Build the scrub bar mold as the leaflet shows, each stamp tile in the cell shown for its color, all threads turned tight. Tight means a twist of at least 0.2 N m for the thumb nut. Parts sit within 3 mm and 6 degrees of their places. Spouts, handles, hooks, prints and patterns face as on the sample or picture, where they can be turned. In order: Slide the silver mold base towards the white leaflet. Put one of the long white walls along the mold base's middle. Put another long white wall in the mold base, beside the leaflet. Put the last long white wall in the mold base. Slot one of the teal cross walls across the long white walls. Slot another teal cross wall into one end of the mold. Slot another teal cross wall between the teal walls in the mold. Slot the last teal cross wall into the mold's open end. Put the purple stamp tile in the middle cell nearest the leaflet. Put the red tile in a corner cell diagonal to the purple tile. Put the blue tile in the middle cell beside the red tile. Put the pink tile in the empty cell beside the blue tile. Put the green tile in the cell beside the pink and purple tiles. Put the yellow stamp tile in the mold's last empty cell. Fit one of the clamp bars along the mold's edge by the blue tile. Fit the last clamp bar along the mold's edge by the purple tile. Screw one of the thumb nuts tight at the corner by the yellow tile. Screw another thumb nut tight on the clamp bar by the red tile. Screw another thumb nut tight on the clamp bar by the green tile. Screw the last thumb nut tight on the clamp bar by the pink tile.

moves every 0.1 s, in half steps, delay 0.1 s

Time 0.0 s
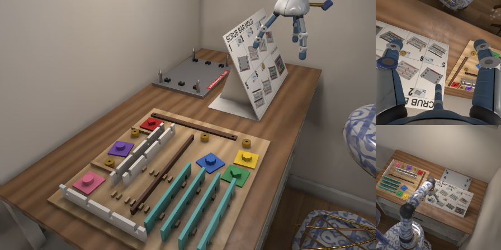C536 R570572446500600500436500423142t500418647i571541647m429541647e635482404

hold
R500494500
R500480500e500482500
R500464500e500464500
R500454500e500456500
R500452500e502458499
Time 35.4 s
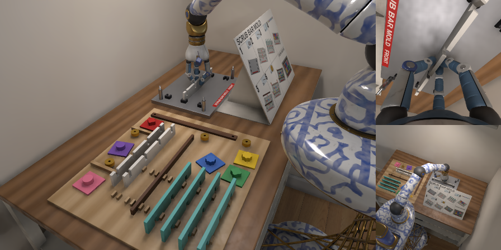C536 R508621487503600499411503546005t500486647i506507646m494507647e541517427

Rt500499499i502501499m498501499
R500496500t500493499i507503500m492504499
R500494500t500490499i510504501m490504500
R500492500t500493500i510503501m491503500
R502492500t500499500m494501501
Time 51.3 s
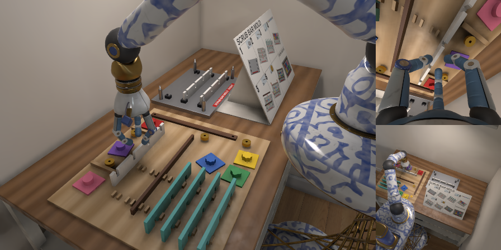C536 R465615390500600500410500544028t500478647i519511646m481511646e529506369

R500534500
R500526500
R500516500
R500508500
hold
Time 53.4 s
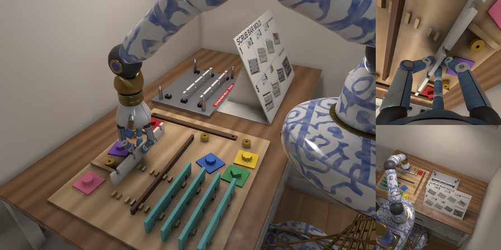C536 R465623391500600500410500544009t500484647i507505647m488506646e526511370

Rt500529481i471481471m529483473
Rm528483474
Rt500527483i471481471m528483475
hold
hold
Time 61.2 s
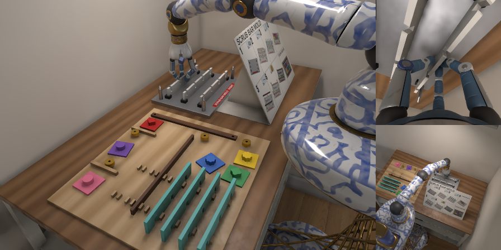C536 R493622495505600505410503544012t500482645i508508645m490507644e539535432

R500492500t500500501
Ri503501501m497501501
R502498500
Ri501500501
hold
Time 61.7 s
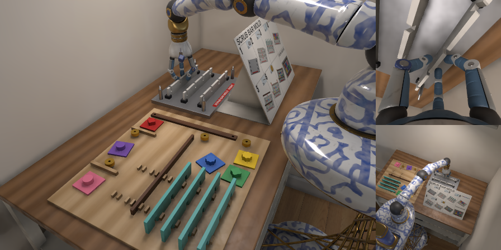C536 R493620495505600505410503544027t500478647i519511646m482511646e539534431

R500496500
R500482500
R501466496m499500500
R500452473
R500448447
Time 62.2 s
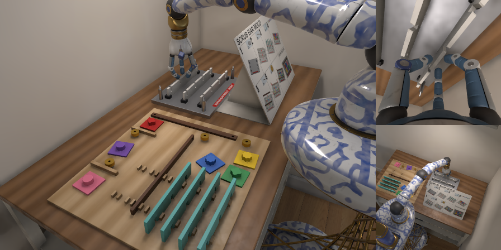C536 R493616495505600505410503544027t500478647i519511647m482511646e539531431

R502466419498500500500
R500486403
R498496396498502500500
R500498395498502500500
R503500397
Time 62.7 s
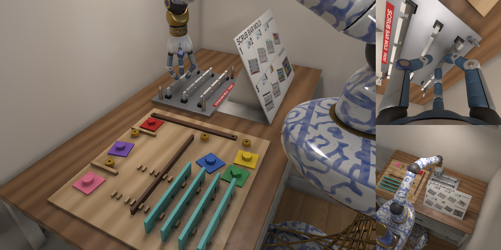C536 R493609473504600504410502544028t500478647i519511647m481511646e537509414

R500500395498500500500e499458434
R498500396
R500500395498502500500
R500500395
R500500395
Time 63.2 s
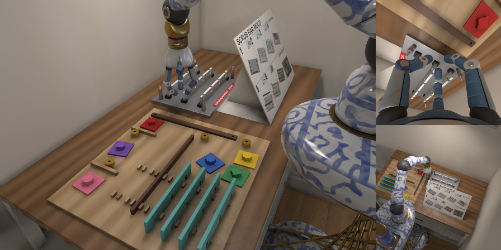C536 R493609444503600504410501545028t500478647i519511647m481511646e538496396

R500500395496500501500
R499500398
R501500397
R498500396
R499498398498502500500e511488442
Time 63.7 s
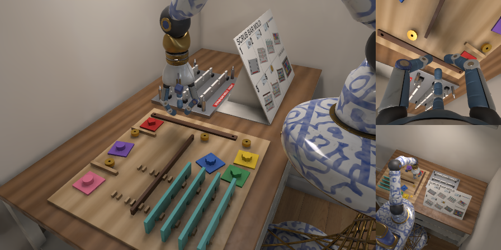C536 R493609414502600503411500545028t500478647i519511647m481511646e542489381

R501498397
R500502395
R501502397498500500500
R499502398
R500502395498500500500
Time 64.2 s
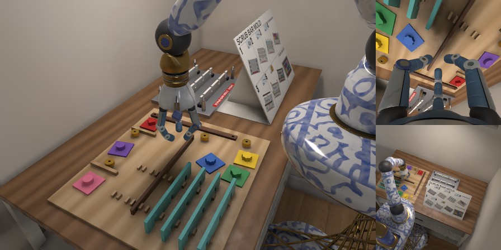C536 R493609385501600502411500546028t500478647i519511647m481511646e546486365

R500504395498500500500
R501506397
R499508400498500500500
R498510404
R500512420498500500500
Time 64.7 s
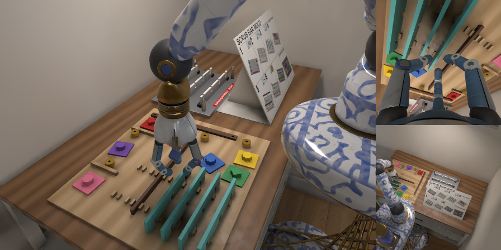C536 R493610356500600501411500546028t500478647i519511647m481511646e549488352

R499516436e504514464
R501516459499502502500
R501516477
R500508492498500500500
hold
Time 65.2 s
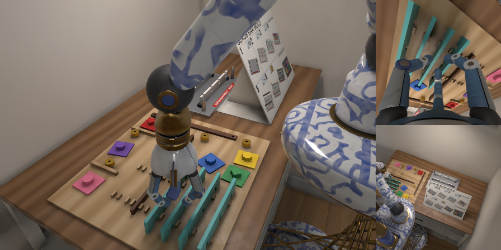C536 R493615341500600501412499547028t500478647i519511647m481511646e549491343

hold
R498516500
R496530501500498500500
R496530501
R500522502
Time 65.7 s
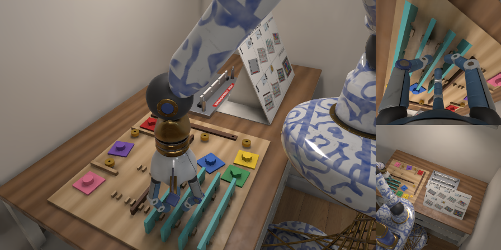C536 R493618340500600500411500546028t500478647i519511647m481511646e547494343

R502512500498500500500
hold
hold
Rt500503500i497499500m502499500
Rt500505500i495497500m504498500
Rt500505500
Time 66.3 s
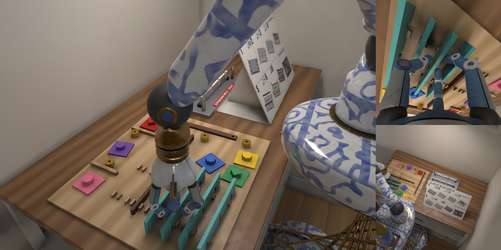C536 R493622340500600499411500546027t500479647i519511647m481511646e545495343

Rt500505500i495497500m504498500
Rt500505500i495497500m504498500
Rt500505500i495497500m504498500
Rt500501499i495497499m504498500
Rt500500499i494496499m504497500
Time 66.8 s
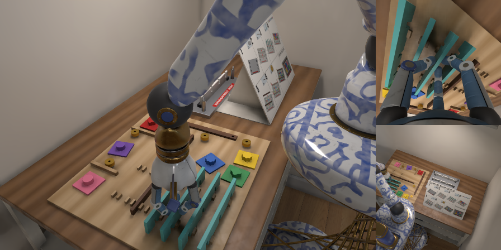C536 R493622340500600499411500546013t500486647i512507647m487508647e545495343

Ri494496499m500499500
Rt500502499i498498499m501499499
Rt500514494i487492491m513492492
Rt500524486i475485479m526485480
Rt500530480i469480470m531481472
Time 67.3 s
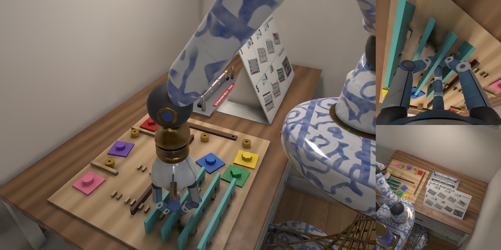C536 R493622340500600499411500546007t500485647i507505647m490506646e545495343

Ri472480473m527482475
hold
Rm528482474
Rt500527482i474480474
R500496502
R500480502
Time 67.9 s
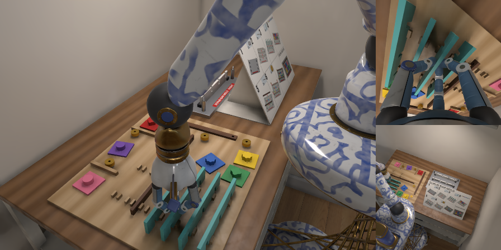C536 R493622340500600499411500546002t500487646i505505645m494505644e545495343

R499462504
R500444525500508500500
R503436549500516500500
R505444575500522500500t500528481i474479474
R505458591500528498500
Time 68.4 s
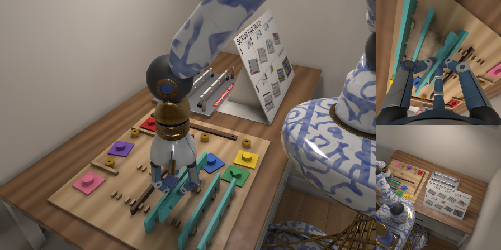C536 R493610346499600499414500551002t500487646i505505645m494505644e550488347

R503472600500532498500
R502480604502534500500
R504486606502534500500e495496530
R504490604500532500500t499528482i475478474e491500531
R504492606500532500500
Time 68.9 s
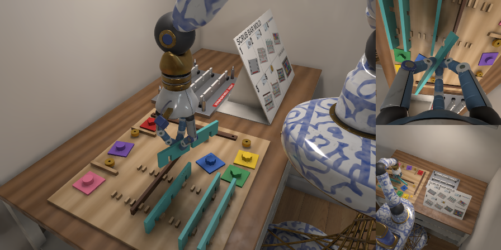C536 R494602374499600499433500575002t500487646i505505645m494505644e551483358

R504494606500534500500
R502496606500534500500
R502498606502532500500
R504500606501532498500
R504500606500534500500t499528481i476477474
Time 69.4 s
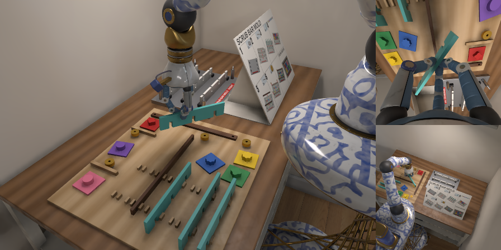C536 R495601403499600499460501592002t500487646i505505645m495505644e547485370

R504500606500534500500
R504500606500534500500
R502500606502532500500
R502500604502532500500e474534547
R504502604500532502500e475538551
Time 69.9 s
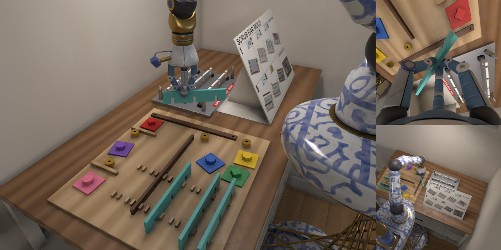C536 R495601433500600499492501600002t500487646i505505645m495505644e540491384

R504504606500534502500
R505504608500534500500t499528481i476476475
R504504604500532500500t499528481
R503506602502532500500t499528481i477476475
R505510600502530500500t499528481
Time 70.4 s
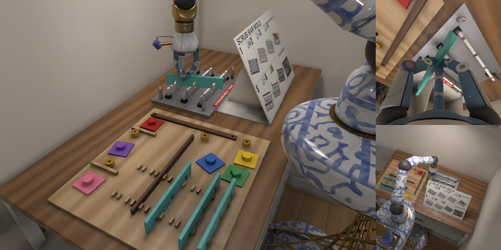C536 R496603463499600498524502597002t500487646i505504645m495505644e534503401

R504512585500526502500t499528481
R501514567500522502500t499528481
R502516543502514501500t499528481
R501516522502506501500t498528481
R500508508t498528481
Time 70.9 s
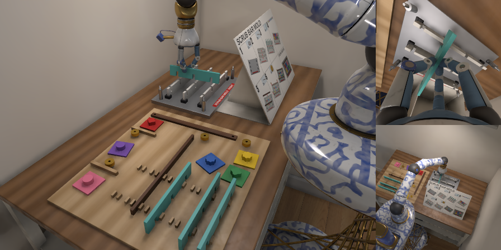C536 R497607483499600498545502589002t500487646i505504645m495505644e534517417

Rt498528481
R500498500t498528481i477476476
Rt498529481
Rt498529481
Rt498529481
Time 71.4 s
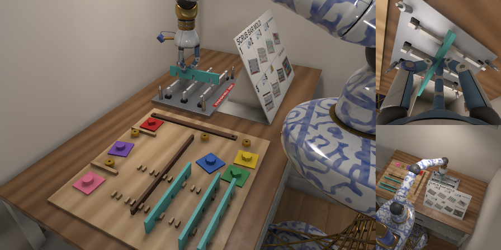C536 R497608485499600499546501589002t500487646i506504645m495505644e535517417

R502502500500504498500t498529481
R504504499499508496500t498529481i478476476
R504506499501510498500t498529480
R504506501501510498500t498529480
R504504499501506498500t498529480
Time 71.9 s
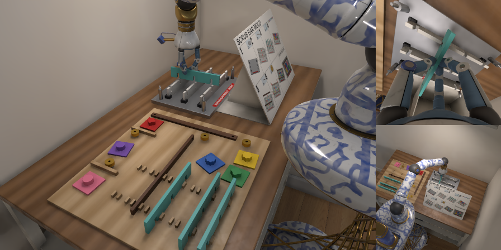C536 R498609485500600500551500586002t500487646i506504645m496505643e534518417

Rt498529480m526482475
Rt498529480
R500498500t498529480
Rt498529480i477476476m525483476
R500500500498506500500t498529480
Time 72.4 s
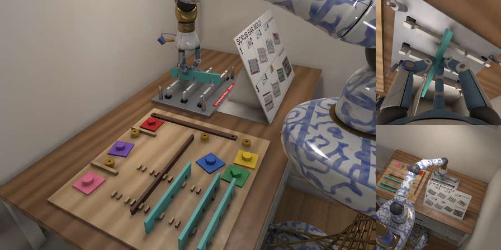C536 R498609485501600500553499585002t500487646i507503645m497505643e534519417

R501502498499514502500t498529480m525482475
R502504500500514502500t498529480
R500506500t498529480m523482476
R500508500t498529480i474479475m520482478
R500510500t498529480i472480475m518482480
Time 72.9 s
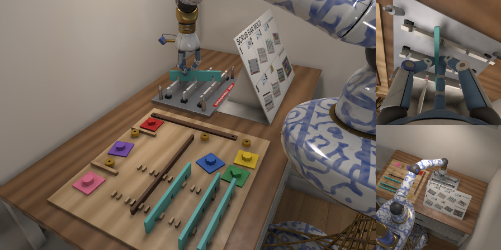C536 R498611484500600500559500580004t500487646i510501646m503506640e533519417

R500512500t498529480
R500516500t498529480i472481475
R500500500t498529480
Rt498529480i471481475
Rt498529480
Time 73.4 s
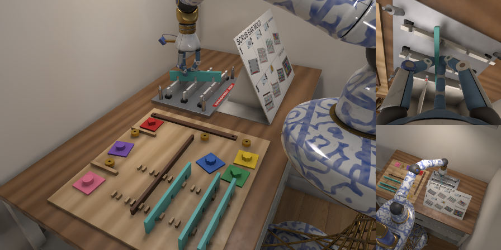C536 R498611485500600500559500580004t500487646i510501646m503506640e534519417

Rt498529480i471481474
Rt498529480
Rt498529480i470482474
R500498500500502500500t498529480
R501494498500506500500t498529480
R501492498500510500500t498529480
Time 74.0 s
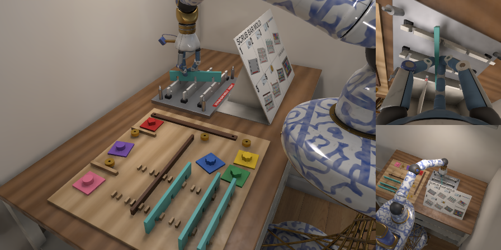C536 R498611485500600500560500580003t500487646i510501646m503506640e534519417

R502492500498514500500t498529480i470483474
R502496500499518502500t498529480
R502498500499520502500t498529480i469483474
R501498498499520502500t499529480
R501500498498520500500t499529480
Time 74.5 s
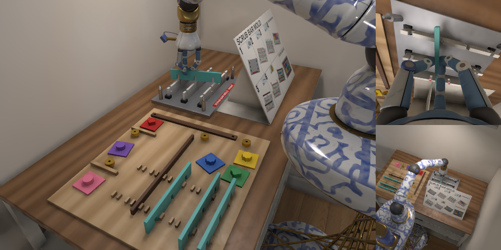C536 R499609484499600499571502571003t500487646i510501646m503506640e534518416

R501498498498520500500t499529480i469484474
R502498500499518502500t499529480
R502498500499516502500t499529480
R502500500500512500500t499529480
R500500498500506500500
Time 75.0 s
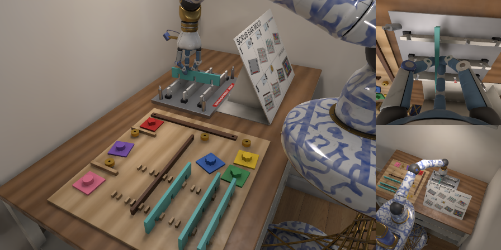C536 R499609484497600498582504557003t500487646i510501646m503506640e534517416

hold
Rt499529480i468485474
hold
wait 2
R500502500500500502500
R500506502
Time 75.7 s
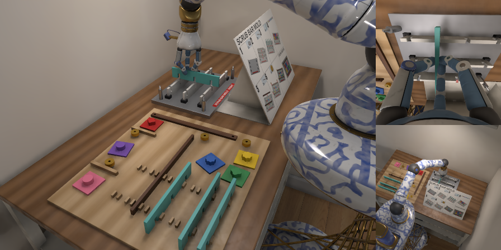C536 R499609484496600498584504554003t500487646i510502646m503506641e534517416

R500508502t499529480i467486474
R500510500
R501510498
R502510500
R500510500
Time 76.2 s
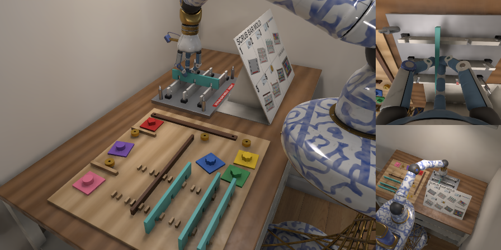C536 R499612484496600498584505554003t500487646i510502646m503506641e533518416

R500510500
R500510500t499529480i467487474
R500510500
R500510500
R500510500
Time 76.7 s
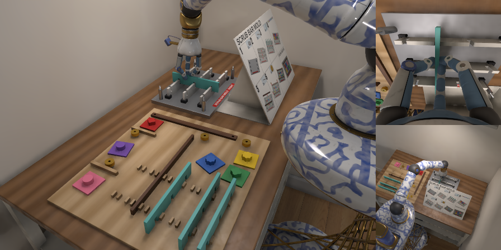C536 R499615484496600498584505554003t500487646i510502646m502506641e533520417

R500510500t499529480i466488473
R502510500
R502510500
R502512500
R502514500
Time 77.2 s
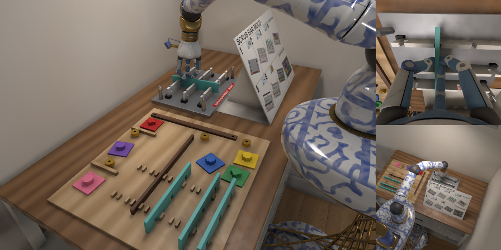C536 R499617484496600498584505554003t500487646i510502646m503506641e533521417

R504514499i465489474m518481479
R502498500
hold
R504498499
Ri465490473m518480478
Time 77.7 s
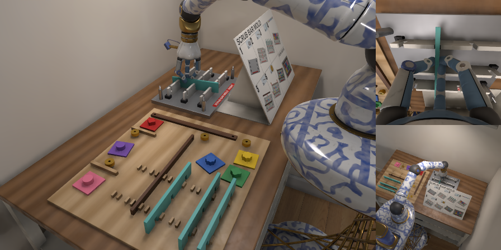C536 R499618484496600498584505555004t500487646i510502646m503506641e533522418

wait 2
R503500497
R505494497500500502500t500528481i465491474m519479477
R505490497
R503488497501500504500
R500488500t500527482i465490473m518481479
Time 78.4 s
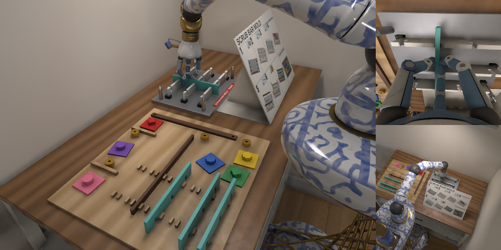C536 R499617484495600498584505555003t500488646i509502646m502507641e533520417

R500488500500500502500
R500486500500500502500
R501488498500500502500
R501488498500500502500
R500488500499500502500
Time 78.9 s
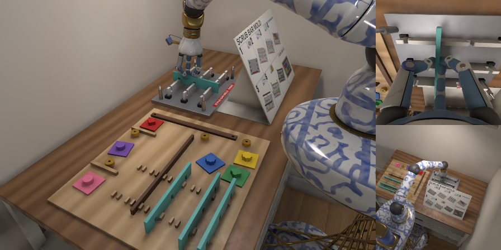C536 R499614483492600499583507555003t500488646i509503646m502507641e534517416

R500488500499498502500
R502488500500498502500i464491473m519481479
R502488500500500502500
R500488500501500504500
hold
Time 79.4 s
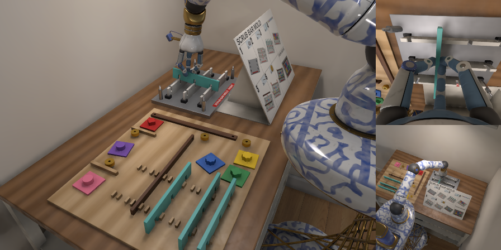C536 R499611483490599499583509555003t500488645i509503646m502507641e535514416

R502502500t500527481i467482469
R500508500
R500510500
R500510500i466483469
R500510500
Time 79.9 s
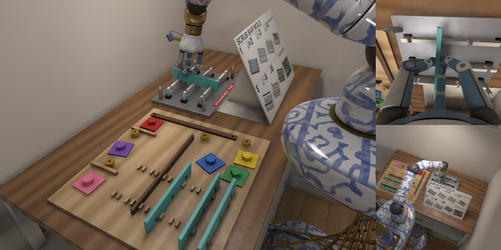C536 R499612483489599499583510556003t500488645i509503646m502507641e535514416

R500510500
R502512500
R502512500
R500510500
R500510500
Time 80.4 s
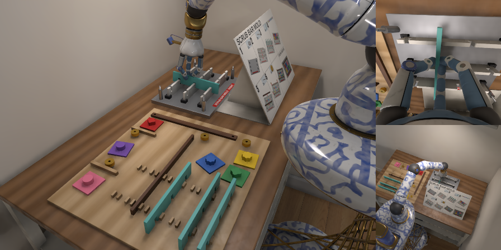C536 R499615483489599499583510556003t500488645i509503646m502507641e535516417

R502510500
R502512500
R502516500
R502498500
R503490497t500527482i465485469
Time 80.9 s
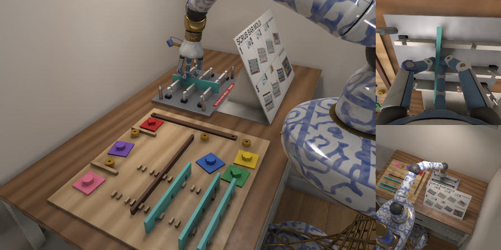C536 R499617484489599499582510556003t500488646i510502646m503507640e535517417

hold
hold
hold
hold
hold
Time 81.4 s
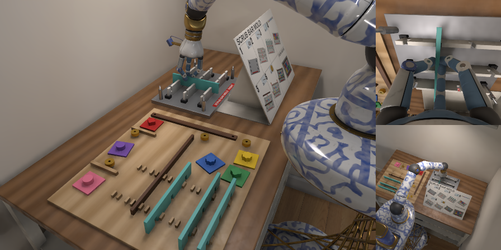C536 R499616483489599499582510556003t500488646i509502646m503507640e535516417

R502498500
R502494500
R502490500
R500488500500498500500
R500488500
R500488500
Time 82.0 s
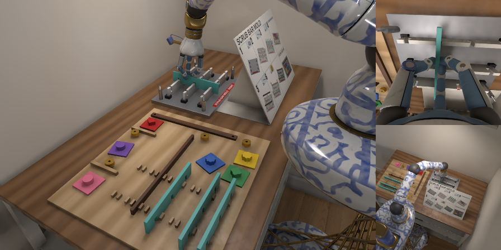C536 R499614483489599499582510556003t500488646i509502646m502507641e535515417

R500488498i464485468
R500488498499498502500
R500488500
R499488502
hold
